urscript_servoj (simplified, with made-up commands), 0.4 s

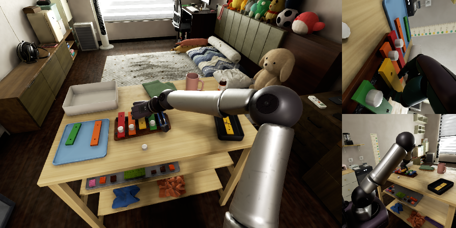R joints 21 45 56 90 0 21 -102, 621 266 67, 61 11 -79, -17 98 0, 16, tips 14 25 124, 15 68 126, 7 44 67, -10 41 60, -21 40 54. Torso joints 546. Camera 26 150 613, 75 -4 -67, -5 -100 0
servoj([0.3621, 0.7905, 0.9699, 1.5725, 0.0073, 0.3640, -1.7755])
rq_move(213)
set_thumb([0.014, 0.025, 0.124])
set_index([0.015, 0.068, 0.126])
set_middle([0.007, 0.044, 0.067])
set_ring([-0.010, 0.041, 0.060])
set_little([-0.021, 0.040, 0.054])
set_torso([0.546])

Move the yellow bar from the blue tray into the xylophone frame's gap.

servoj([0.3598, 0.8142, 0.9652, 1.5836, -0.0013, 0.3379, -1.7859])
rq_move(253)
set_thumb([0.014, 0.030, 0.123])
set_index([0.015, 0.061, 0.124])
set_middle([0.006, 0.044, 0.068])
set_little([-0.021, 0.041, 0.054])
